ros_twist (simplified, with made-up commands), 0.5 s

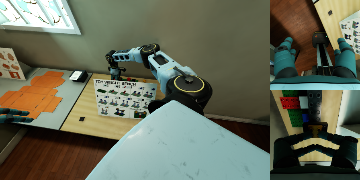R 561 -393 897, 0 1 -100, -47 88 1, 12, tips 19 -13 109, 19 15 110, -19 6 108, -19 -5 107. L 458 152 1182, 0 0 -100, 0 -100 0, 112, tips 19 66 131, 19 -66 131, -19 -66 131, -19 66 131. Base. Head -52 54. Camera 100 -58 1484, 36 -46 -81, -79 -62 0

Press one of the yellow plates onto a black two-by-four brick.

right_twist: {linear: {x: -0.001, y: -0.001, z: -0.027}, angular: {x: 0.00, y: 0.00, z: 0.00}}
right_gripper: {position: 0.000}
right_thumb: {thumb_x: 0.000, thumb_y: 0.000, thumb_z: 0.000}
right_index: {index_x: 0.000, index_y: 0.000, index_z: 0.000}
right_middle: {middle_x: 0.000, middle_y: 0.000, middle_z: 0.000}
right_ring: {ring_x: 0.000, ring_y: 0.000, ring_z: 0.000}
left_twist: {linear: {x: -0.001, y: 0.001, z: 0.000}, angular: {x: 0.00, y: 0.00, z: 0.00}}
left_gripper: {position: 0.112}
left_thumb: {thumb_x: 0.000, thumb_y: 0.000, thumb_z: 0.000}
left_index: {index_x: 0.000, index_y: 0.000, index_z: 0.000}
left_middle: {middle_x: 0.000, middle_y: 0.000, middle_z: 0.000}
left_ring: {ring_x: 0.000, ring_y: 0.000, ring_z: 0.000}
cmd_vel: {linear: {x: 0.000, y: 0.000}, angular: {z: 0.000}}
head: {pan: 0.00, tilt: 0.00}
